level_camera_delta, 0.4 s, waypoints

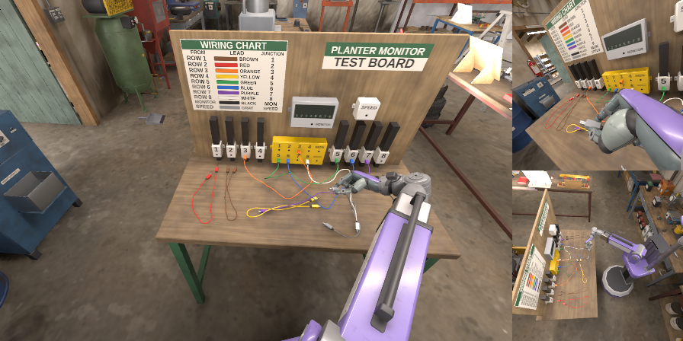R 287 598 555, -82 54 -16, -18 2 98, 0, tips 17 39 121, 16 63 122, 7 32 70, -8 29 64, -17 31 57. Base. Camera 1692, 0 67 74, 100 0 0

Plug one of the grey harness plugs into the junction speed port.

R488382507494499529501t505532480i507465485m500500500r500501498l501500502 B500500500
